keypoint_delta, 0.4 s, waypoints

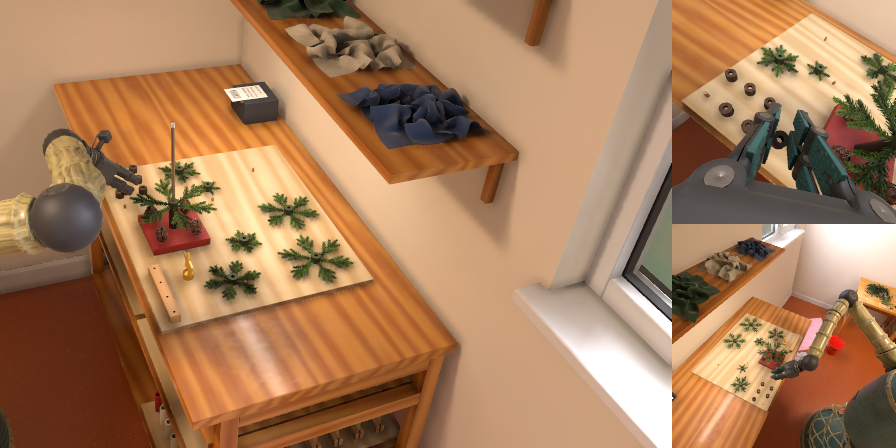R -383 1169 1618, 46 71 53, 76 0 -65, 19. Camera 2084, 7 61 79, 99 -12 0

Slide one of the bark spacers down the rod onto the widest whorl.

R529347475543500464507500484
